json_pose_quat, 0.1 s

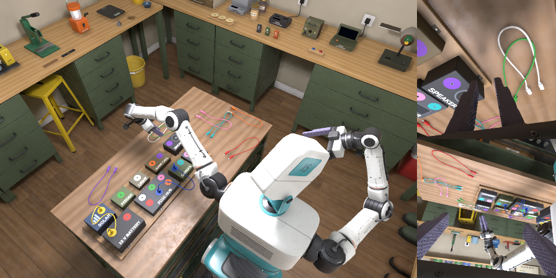R 382 21 381, -15 78 -61, -98 -19 0, 128. L 246 740 106, 44 -17 -88, 36 93 0, 28. Base. Camera -456 -76 1325, 52 36 -77, 58 -82 1
{"right": {"position": [0.382, 0.021, 0.381], "rotation": [0.281, -0.693, 0.572, 0.338], "gripper": 0.128}, "left": {"position": [0.246, 0.740, 0.106], "rotation": [0.237, 0.175, 0.955, -0.045], "gripper": 0.028}, "base": [0.000, 0.000, 0.000]}

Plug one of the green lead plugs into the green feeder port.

{"left": {"position": [0.251, 0.745, 0.095], "rotation": [0.251, 0.214, 0.942, -0.057]}}
